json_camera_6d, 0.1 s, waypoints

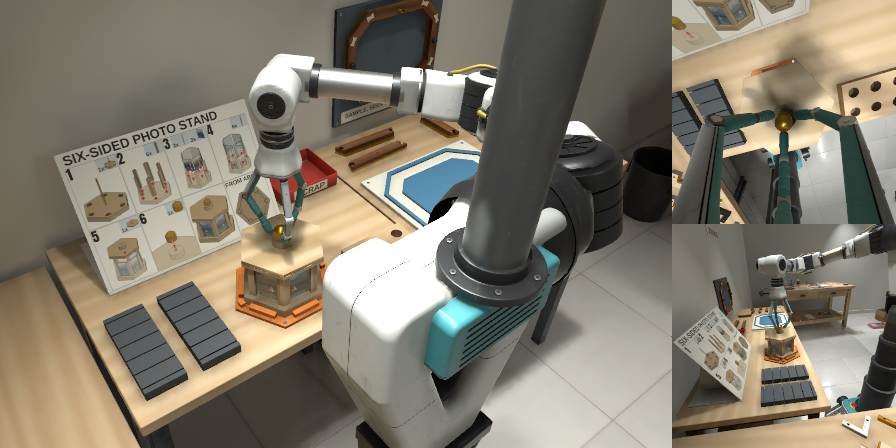R -107 11 1187, -3 77 64, 98 13 -12, 32, tips 0 -23 199, 20 11 199, -19 11 199. Camera 937, 3 -76 -64
{"arm": {"position": [-0.107, 0.011, 1.187], "rotation": [0.179, -0.630, 0.756, 0.983, 0.135, -0.121], "gripper": 0.032, "thumb": [0.000, -0.023, 0.199], "index": [0.020, 0.011, 0.199], "middle": [-0.019, 0.011, 0.199]}}

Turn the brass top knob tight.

{"arm": {"position": [-0.108, 0.011, 1.187], "rotation": [-0.823, -0.381, 0.421, 0.567, -0.519, 0.639], "gripper": 0.032, "thumb": [0.000, -0.023, 0.199], "index": [0.019, 0.011, 0.200], "middle": [-0.019, 0.011, 0.199]}}
